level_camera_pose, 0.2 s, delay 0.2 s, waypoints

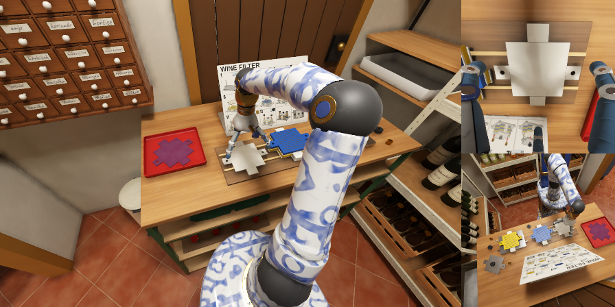R 53 515 519, 1 100 -3, -98 2 20, 142, tips 0 -93 140, 80 46 141, -80 46 140. Base. Camera 593, 0 74 67, 100 0 0
R513629380501600497402502520142t500500500i500500500m500500500 B500500500

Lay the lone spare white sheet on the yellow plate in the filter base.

R514629380501600496402502520142
